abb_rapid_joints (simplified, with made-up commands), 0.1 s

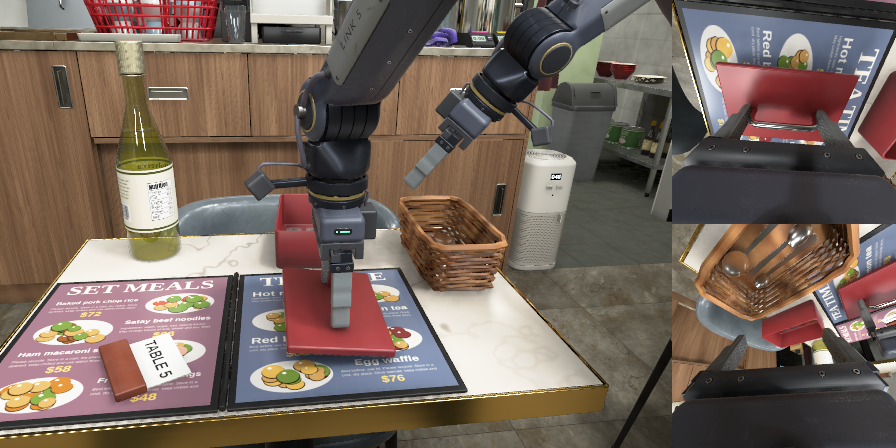R joints -39 50 -4 92 -51 20 49, 541 123 964, 51 28 -81, -48 88 0, 110. L joints 27 39 13 96 -39 46 -111, 474 344 856, 0 0 -100, 86 -51 0, 93. Torso joints 530. Camera 64 668 1163, 73 -57 -38, -61 -79 2
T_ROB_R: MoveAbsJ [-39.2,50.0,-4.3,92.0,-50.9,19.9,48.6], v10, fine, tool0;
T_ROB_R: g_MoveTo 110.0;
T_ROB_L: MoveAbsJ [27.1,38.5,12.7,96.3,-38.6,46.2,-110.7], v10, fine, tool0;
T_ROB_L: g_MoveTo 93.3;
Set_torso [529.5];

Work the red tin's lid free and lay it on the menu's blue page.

T_ROB_R: MoveAbsJ [-39.3,50.0,-4.4,92.1,-50.9,19.8,48.8], v10, fine, tool0;
T_ROB_L: MoveAbsJ [27.0,40.3,11.8,96.3,-39.7,44.3,-109.9], v150, fine, tool0;
T_ROB_L: g_MoveTo 83.5;
